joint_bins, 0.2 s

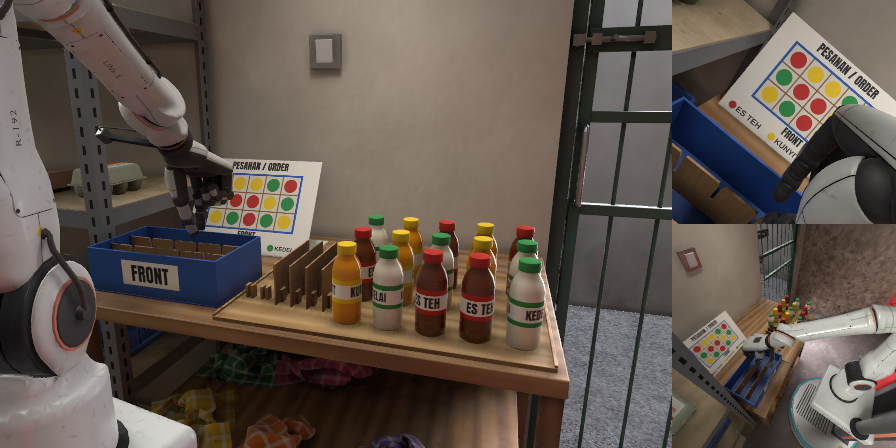R joints -24 -7 125 -24 24 17, 550 219 125, 9 2 -100, 96 26 9, 2, tips 21 49 177, 22 84 178, 9 62 105, -14 55 91, -30 55 84. Torso joints 385. Camera -200 -496 379, 86 45 -25, 46 -89 0

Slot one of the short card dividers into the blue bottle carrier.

142 127 127 186 128 50 4 128 128 128 128 128 128 128 128 128 128 128 128 128 128 130 128
